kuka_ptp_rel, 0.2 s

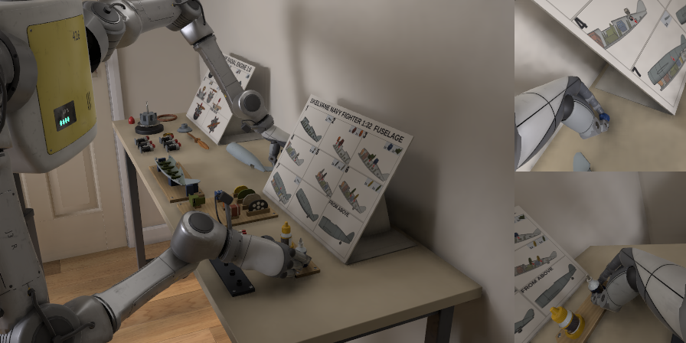R joints 12 16 -61 99 -44 -55 144, 546 48 29, 52 70 -50, 80 -60 0, 8, tips 16 33 134, 17 67 135, 7 48 68, -11 46 60. L joints 52 92 -109 96 -44 -8 146, 494 533 18, 0 0 -100, -100 4 0, 4, tips 16 -36 134, 17 -65 135, 7 -48 77, -11 -43 69. Torso joints 788. Base. Camera 561 -901 597, -10 92 -37, 100 10 -2

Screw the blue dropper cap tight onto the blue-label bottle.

R: GRIP(0.0)
L: GRIP(0.0)
L: SET_middle({middle_x 0.1, middle_y -0.3, middle_z -2.4})
L: SET_ring({ring_x 0.0, ring_y 0.0, ring_z -1.2})
